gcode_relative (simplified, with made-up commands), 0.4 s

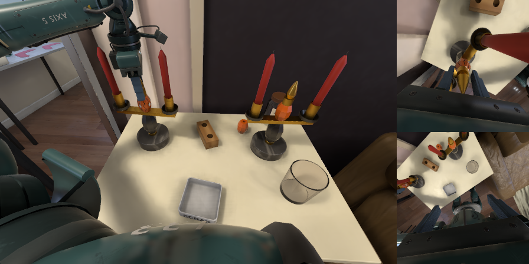R 351 -34 492, 0 0 -100, 0 -100 0, 110. L 408 369 205, 1 -1 -100, -77 -64 0, 39. Base. Head 26 45. Camera 103 35 455, 64 31 -70, 43 -90 0

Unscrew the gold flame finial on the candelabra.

T2 G91 G1 X0.2 Y-0.9 Z-2.6 A0.0 B0.0 C0.5 S13.2
